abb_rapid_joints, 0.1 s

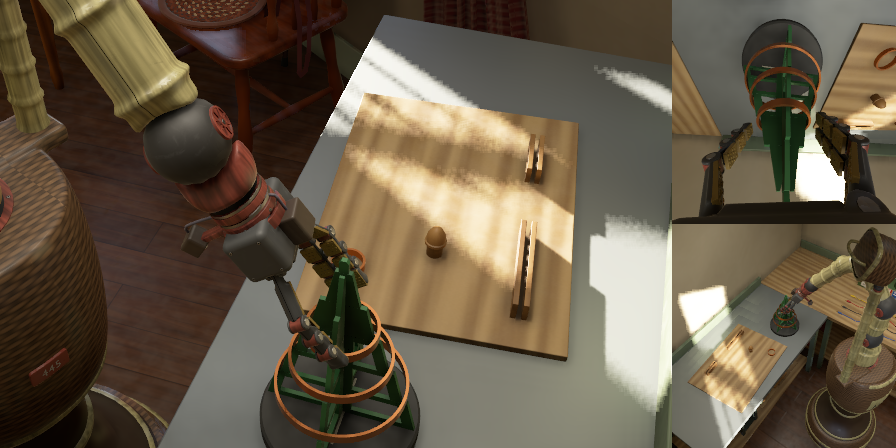R joints -13 -2 31 114 65 12 -82, 565 178 195, 45 30 -84, -55 83 0, 100. Torso joints 170. Camera 969 -324 963, -46 55 -70, 76 65 1
MoveAbsJ [-13.1,-1.6,30.9,114.4,64.6,11.9,-81.7], vmax, fine, tool0;
g_MoveTo 99.5;
Set_torso [170.4];

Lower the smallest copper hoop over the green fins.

MoveAbsJ [-12.4,-1.6,23.4,120.0,57.8,13.2,-75.3], vmax, fine, tool0;
